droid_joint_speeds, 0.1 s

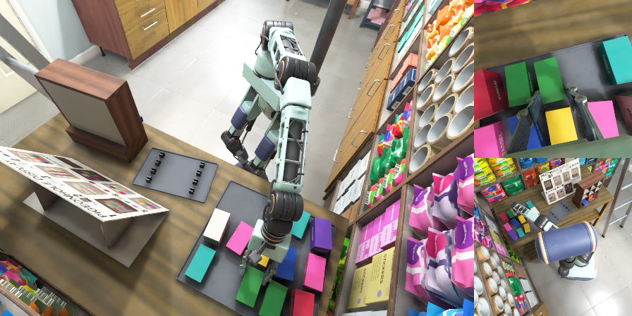R joints -59 72 -12 43 4 45 20, 509 625 882, 31 22 -92, 58 -81 0, 52. Torso joints 397. Base. Camera 669 684 1656, -35 -46 -82, -85 52 7

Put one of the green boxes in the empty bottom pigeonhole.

[-0.01, -0.16, 0.00, 0.07, -0.01, 0.08, -0.01, 0.63, 0.001, 0.000, 0.000, 0.00]
